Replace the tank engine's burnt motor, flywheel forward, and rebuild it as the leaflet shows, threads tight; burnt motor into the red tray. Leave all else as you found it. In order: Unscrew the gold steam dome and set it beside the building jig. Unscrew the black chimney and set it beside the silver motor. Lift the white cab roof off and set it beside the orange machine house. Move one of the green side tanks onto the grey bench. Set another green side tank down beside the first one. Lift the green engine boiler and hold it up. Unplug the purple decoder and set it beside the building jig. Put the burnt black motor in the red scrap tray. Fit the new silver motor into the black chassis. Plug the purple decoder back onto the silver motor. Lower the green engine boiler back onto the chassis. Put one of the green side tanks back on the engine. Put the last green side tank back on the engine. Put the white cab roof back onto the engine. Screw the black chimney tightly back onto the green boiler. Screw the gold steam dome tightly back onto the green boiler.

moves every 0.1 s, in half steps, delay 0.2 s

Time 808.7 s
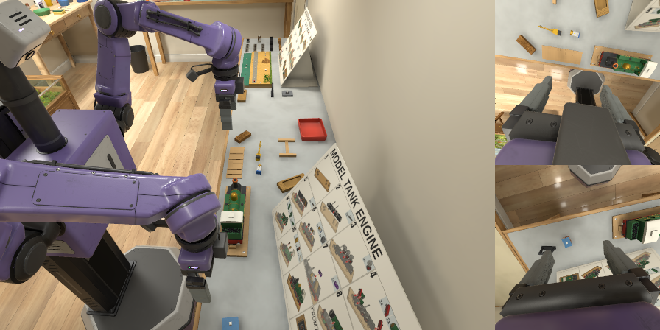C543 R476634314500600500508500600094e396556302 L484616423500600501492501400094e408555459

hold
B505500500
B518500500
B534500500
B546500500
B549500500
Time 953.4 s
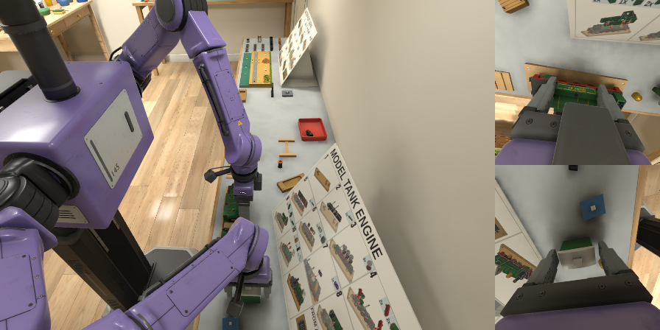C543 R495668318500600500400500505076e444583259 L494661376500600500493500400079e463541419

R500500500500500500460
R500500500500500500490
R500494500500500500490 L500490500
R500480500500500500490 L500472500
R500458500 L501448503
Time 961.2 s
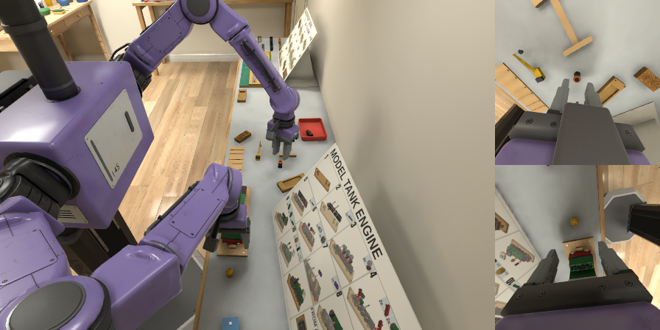C543 R484656343500600501400500506076e454573269 L525663432500600500574500433033e471545446

hold
L500500500
hold
hold
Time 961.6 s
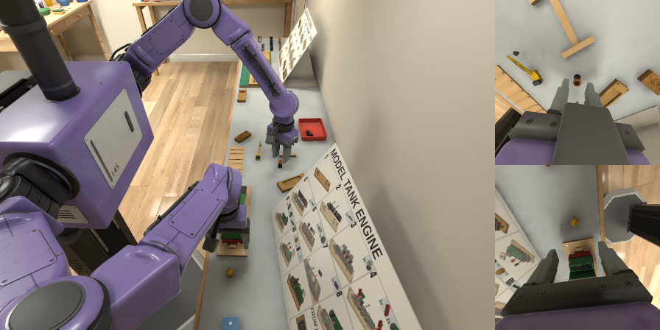C543 R483656343500600500400500506076e454573270 L524666432500600500574500433033e472547446

hold
R500498496500480500460 L498520499
R499498493500456500500 L498538499
R500498488500422500500e490518485 L498550499
R499498486500396500500e488524481 L500544500
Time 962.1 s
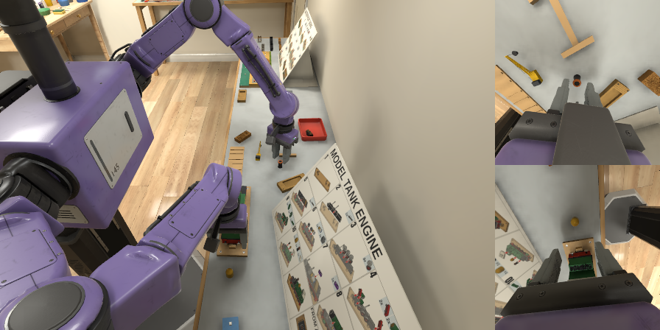C543 R483656343500600500400500496036e454573269 L524668432500600500574500433033e473548445

R499496481498378499500e485530478 L500530500
R499494481498368499500e483526477 L500514500501500498500
R498494480498364499500e482528476
R498496480500362500500e481526477
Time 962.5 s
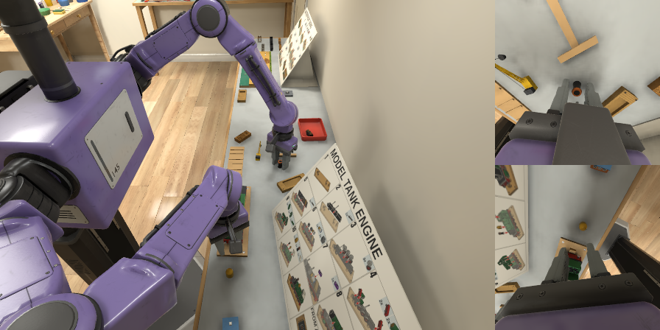C543 R484655340500600500417500444036e452576267 L524674432500600500574500433033e475552445

R499496481500362500500e481524480
R500500479500364500500e482524483
R499502481500366500500e482526483
R499508481500372500500e485526487
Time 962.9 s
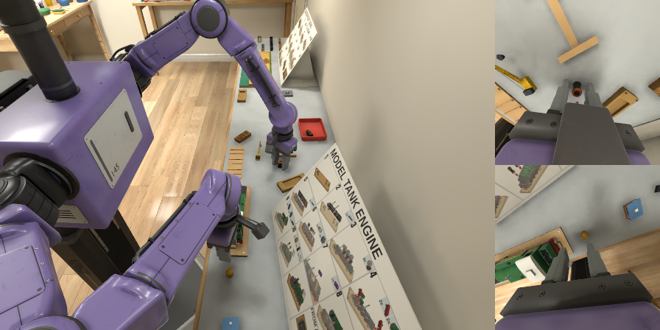C543 R483655337500600500484500401036e449581263 L524675432500600500574500433033e475552444

R498530483500386500500e488532489
R499552486500406500500e495536493
R499564493500440500500e498540499
R499562497
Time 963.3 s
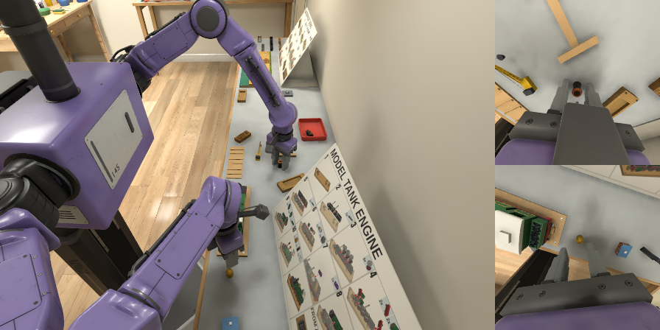C543 R483657334500600500553500416036e446585261 L524674432500600500574500433033e475552444

R500542500501490498500
R500522500
R500506500
hold
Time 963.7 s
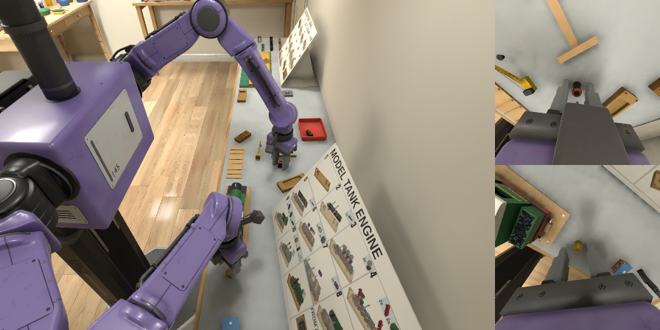C543 R483667333500600500569500428036e446591261 L524675432500600500574500433033e475552444

hold
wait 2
L500500500500500500467
hold
hold
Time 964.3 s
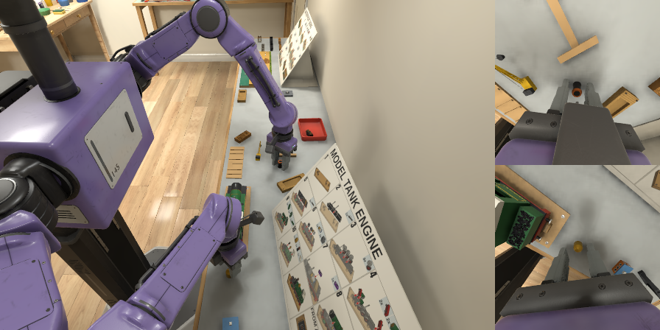C543 R483667333500600500569500428036e446592260 L524675432500600500574500433033e475552444

L500500500
R498510499 L500490500
R498526496499500502500 L500476500
R498538496 L500452500
R498540496 L498426499
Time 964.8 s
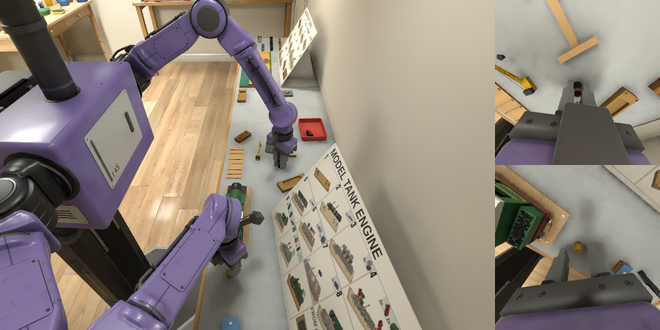C543 R483667333500600500569500428036e446592260 L524674432500600500574500433016e475552444

R498530499 L498404499
R498518499 L497392498e451438518
L484398484
L464412461
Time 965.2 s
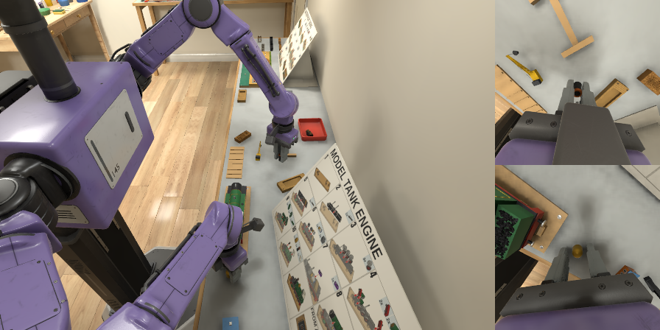C543 R483674333499600500569500428036e447594261 L524664432501600500574500433016e470545445

L440438436499502502500
L423460417
L411478406
L408486404500502500500
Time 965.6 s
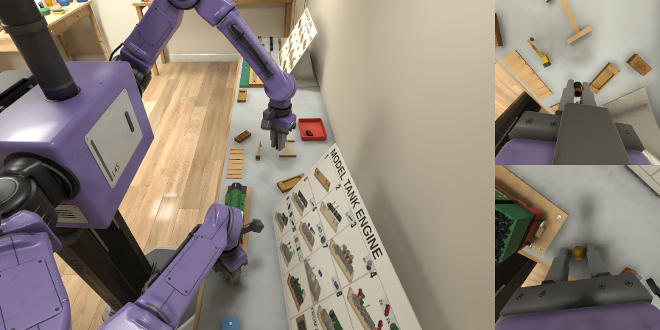C543 R483675333500600500569500428036e447594261 L520648427501600500574499433016e461535445

L406490403
L407492401499504502500
L409500402
L411512406e470490448
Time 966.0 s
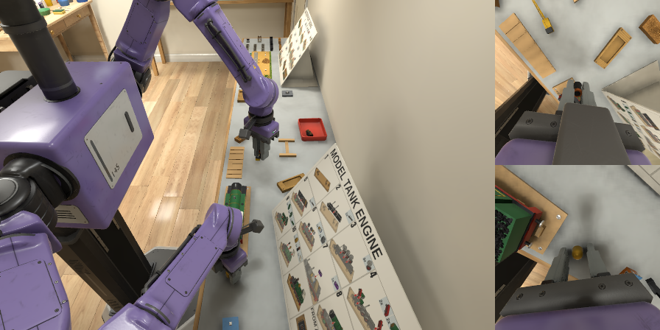C543 R483675333500600500569500428036e447594261 L505645411501600500573499432016e452528435

L426526423499502502500e484500452
L449540448e503512458
L473540471e512516470
Le512512484
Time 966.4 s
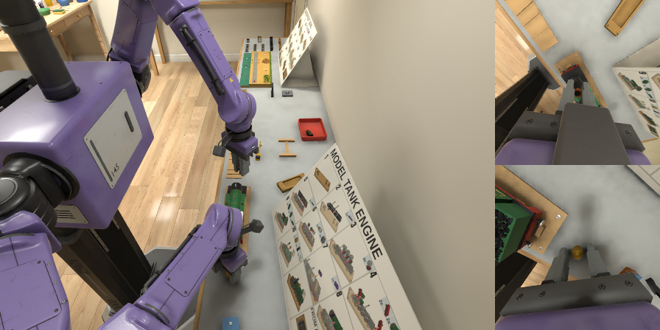C543 R483674333500600500569500428036e447594261 L490646395501600500572500431016e446526426

L498512496
hold
hold
hold
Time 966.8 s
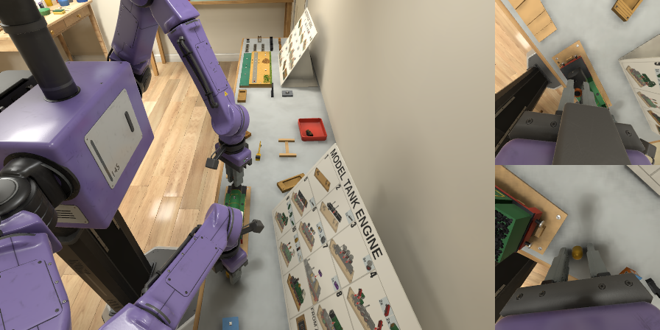C543 R483675333500600500569500428036e447594261 L486651392500600500572500431016e448528422

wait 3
L498500499
L498504499
L498508499
L499510502
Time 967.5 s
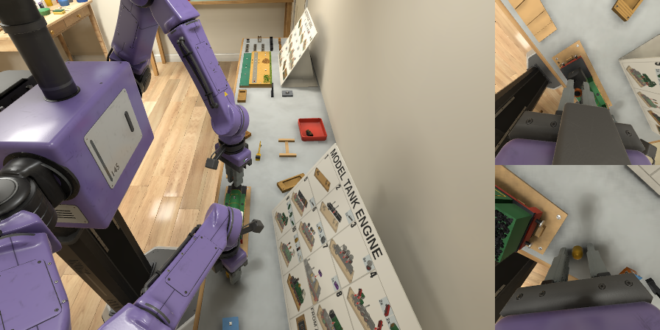C543 R483674333500600500569500428036e447594261 L486651392500600500572500431016e448528422

L499510502
L500510500
L500510500501500498500
hold
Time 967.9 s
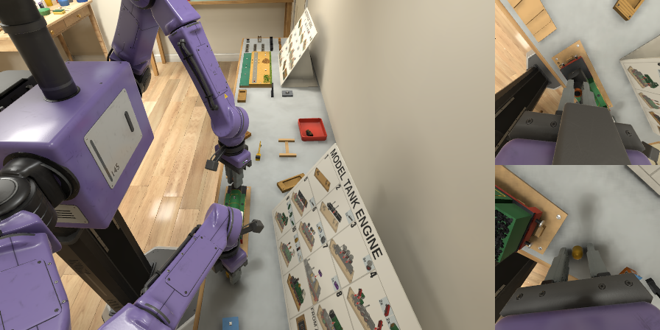C543 R483675333500600500569500428036e447594261 L486653392500600500572500431016e448528421

hold
L500500500500500500500
hold
hold
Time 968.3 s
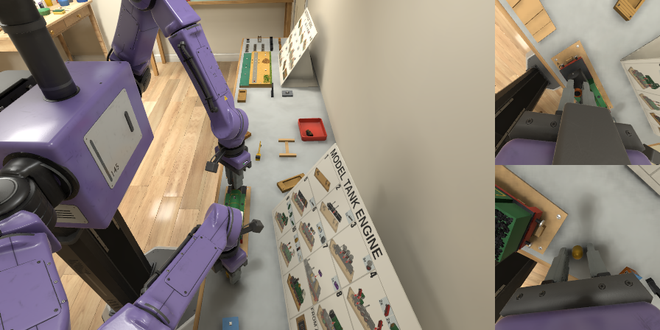C543 R483674333500600500569500428036e447594261 L486654392501600500572500431016e449529420

hold
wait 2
L499500502500534500500
L499500502500572500500
L499500502500612500500
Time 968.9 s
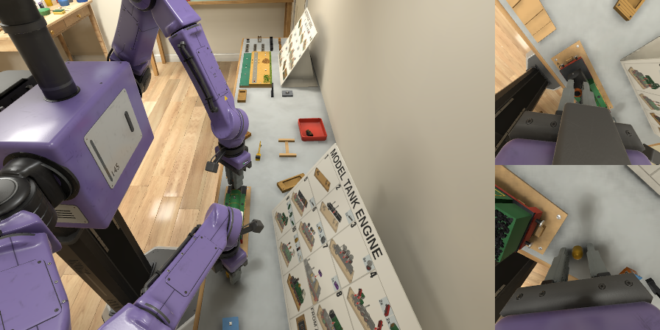C543 R483674333500600500569500428036e447594261 L486654392500600500572500430016e449529420

L497500501500632500500
L497502501500646500500
L497502501502650501500e547522571
L497502501502652501500
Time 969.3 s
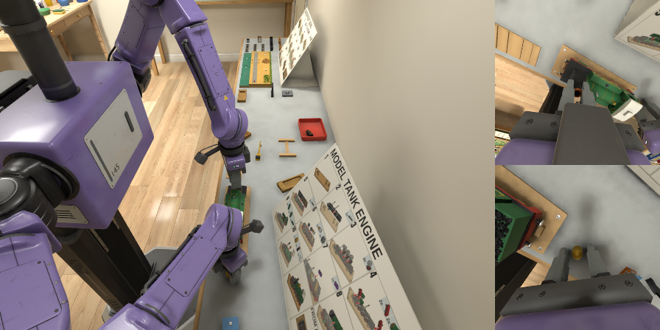C543 R483675333500600500569500428036e447594261 L486654392501600500516500401016e452529426

L500502500501650503500
L500502500499650502500
L500502500499652502500
L498502499499652502500e542550572
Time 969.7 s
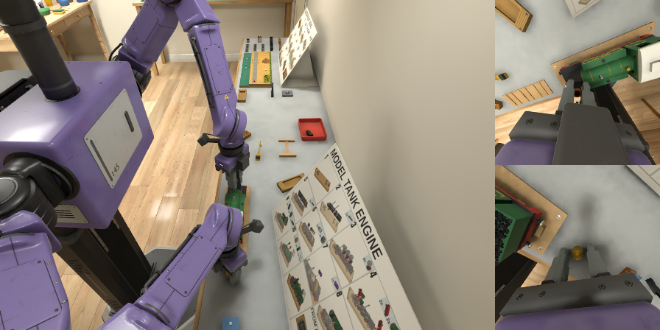C543 R483674333500600500569500428036e447594261 L486654392500600501433501426016e460533438

L498502499500652500500
L498502499499652502500
L498502499499652502500e533560560
L498502499499652502500
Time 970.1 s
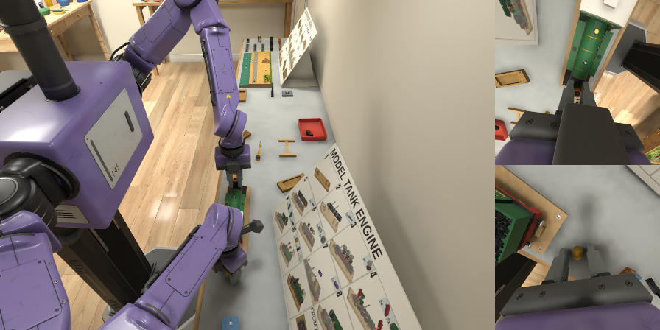C543 R483675333500600500569500428036e447594261 L486654392501600501400500506016e467541450

L498502499499652502500
L497502501499652502500e523558545
L496502500499652502500
L496502500500652500500e518558538
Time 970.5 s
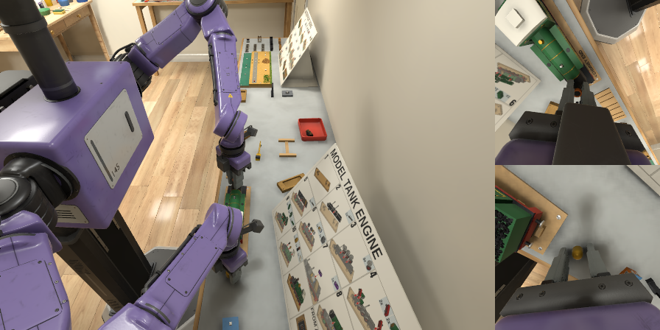C543 R483674333500600500569500428036e447594261 L486654392500600501443500582016e472550459

L497502501500652500500
L497502501499652502500
L497502501499652502500e509552524
L497502501499652502500
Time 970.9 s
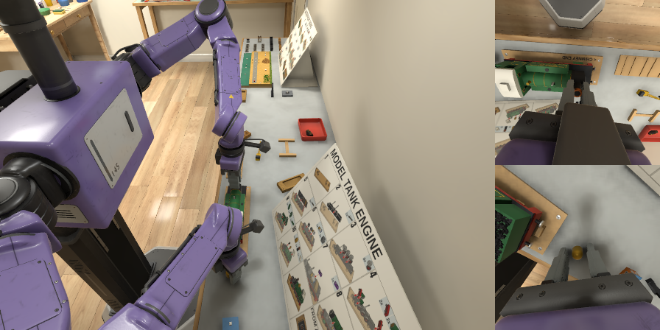C543 R483675333500600500569500428036e447594261 L486654392501600501528499596016e475560465

L497502501499644502500e507550525
L497502501499602502500
hold
hold
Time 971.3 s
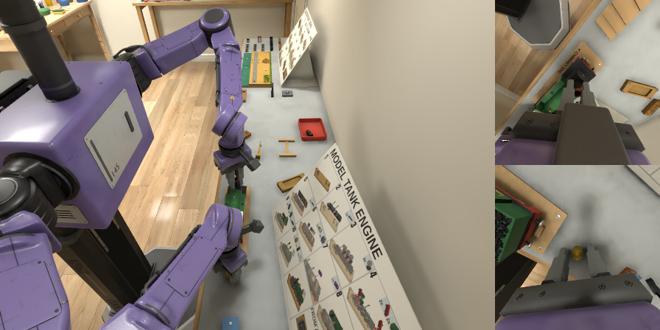C543 R483675333500600500569500428036e447594261 L486654391501600500592499540016e476568469

hold
hold
hold
hold
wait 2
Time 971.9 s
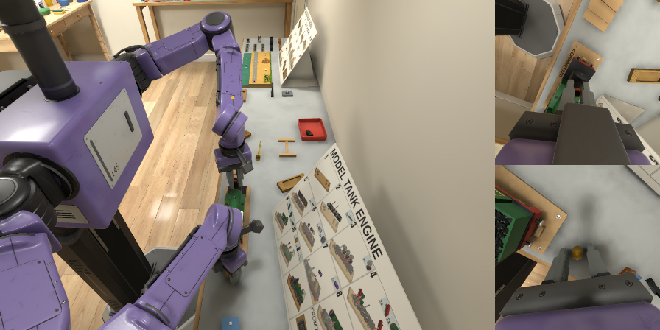C543 R483675333500600500569500428036e447594261 L486654391501600500596499527016e477570470

hold
L497502501500466500514
L499502502500430500510
L500500500500390500500e496468486
L501500498499366502500
L501498498499352502500
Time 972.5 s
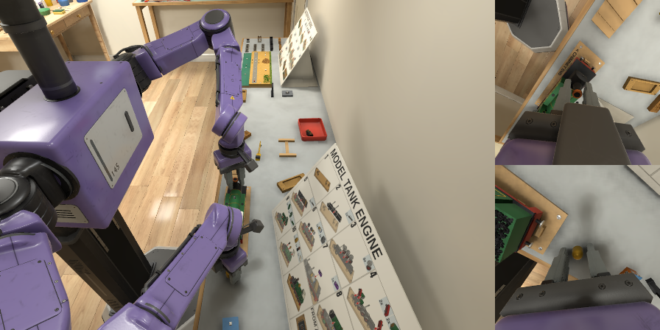C543 R483674333500600500569500428036e447594261 L486654392501600500587499548026e476568469

L500500500500348500500e491452476
L500498500500348500500
L498500499500348500500
L500498500500348500500e484448463
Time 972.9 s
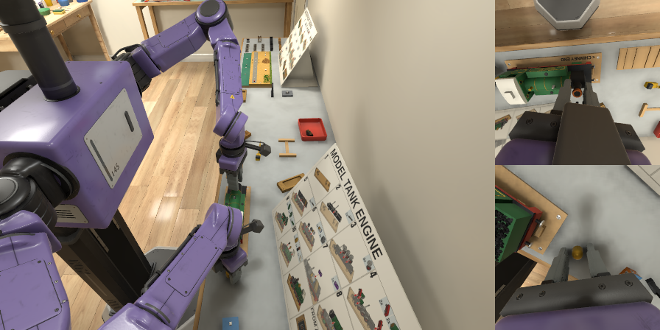C543 R483675333500600500569500428036e447594261 L486654391500600500510500600026e475559465

L500500500502348501500
L500500500502348501500e480448459
L500500500500348500500
L500498500500348500500e475446451
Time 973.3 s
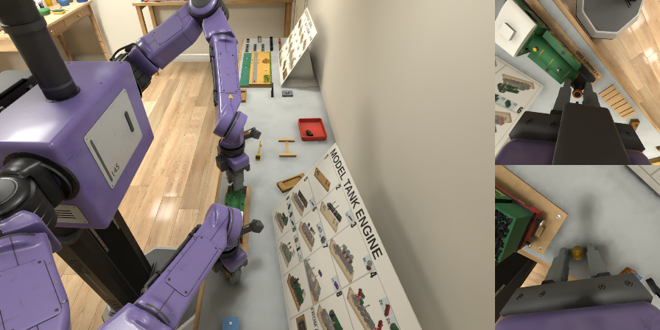C543 R483675333500600500569500428036e447594261 L486654391500600500428500570026e472550458

L500498500500348500500
L500498500500348500500
L500500500500348500500e465452436
L500500500500348500500
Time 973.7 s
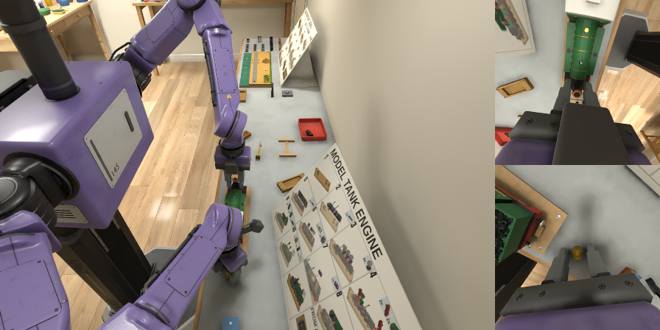C543 R483674333500600500569500428036e447594261 L486654391500600500401500488026e467540449

L500500500500348500500
L502498501500348500500
L502498501500348500500e460472433
L502498501500348500500
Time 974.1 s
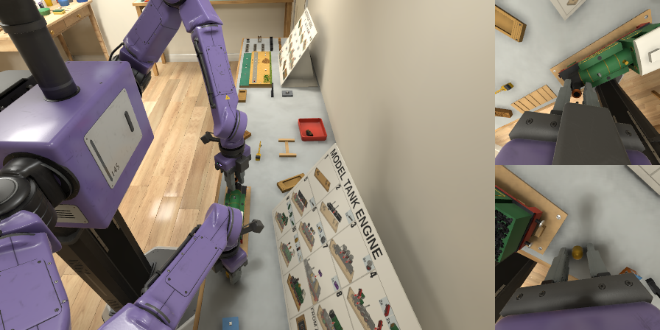C543 R483675333500600500569500428036e447594261 L486654391500600500439500421026e462535440

L500500500500348500500
L500500500500350500500
L500500500498358499500
L500500500498398499500
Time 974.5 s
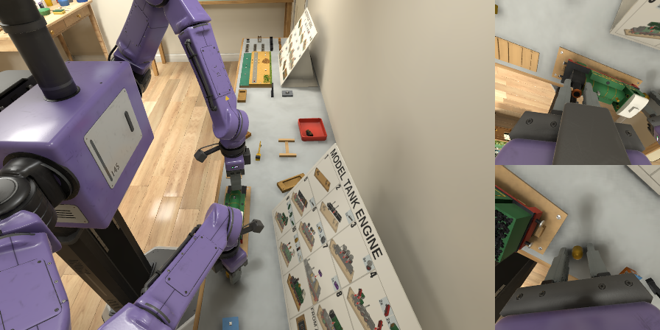C543 R483674333500600500569500428036e447594261 L486654392500600501524501403026e454530428

L500500500
hold
hold
hold
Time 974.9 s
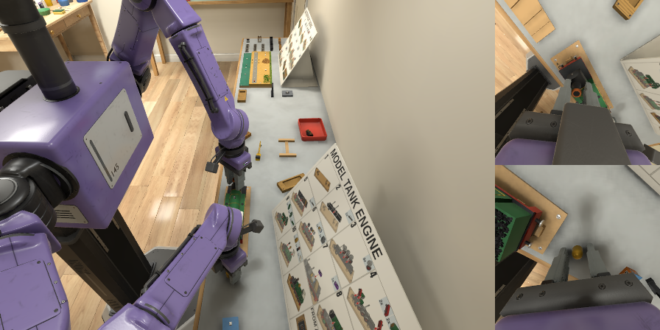C543 R483674333500600500569500428036e447594261 L486654391500600500572500430026e449529420

hold
L500500500500534500474
L500500500500572500500e522504533
L500500500500610500500
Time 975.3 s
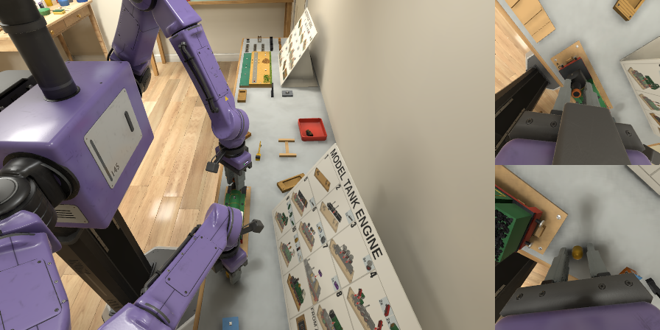C543 R483674333500600500569500428036e447594261 L486654392500600500572500430025e449529420

L500500500502634501500
L500500500502646501500e541516565
L500500500500650500500
L500500500500652500500
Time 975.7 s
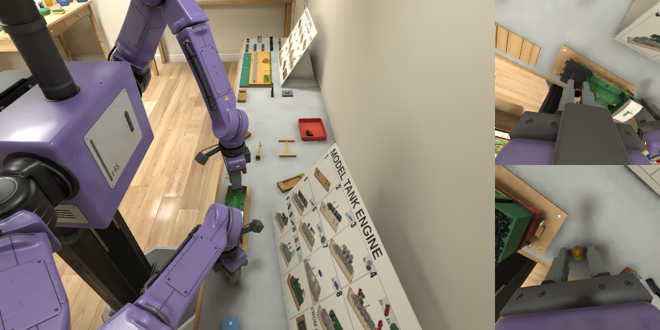C543 R483674333500600500569500428036e447594261 L486654392500600500516500401016e453530427

L500500500500652500500e545534574
L501500498500652500500
L501500498500650500500
L501500498499650502500
